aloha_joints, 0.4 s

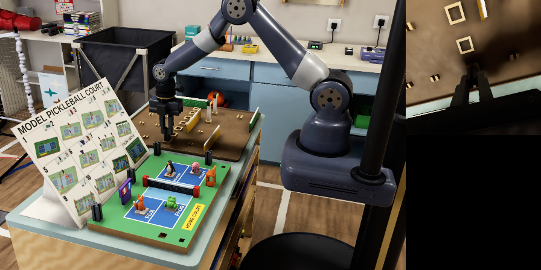R joints 4 56 70 0 54 86, 599 -41 55, 0 0 -100, -100 1 0, 18. Torso joints 441. Base. Camera 120 1118 656, 25 -86 -44, -96 -29 1
[0.078, 0.985, 1.219, 0.003, 0.940, 1.501, 0.16, 0.441, 0.000, 0.000, 0.000]

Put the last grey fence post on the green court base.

[0.078, 0.946, 1.220, 0.003, 0.978, 1.501, 0.00, 0.441, 0.000, 0.000, 0.000]
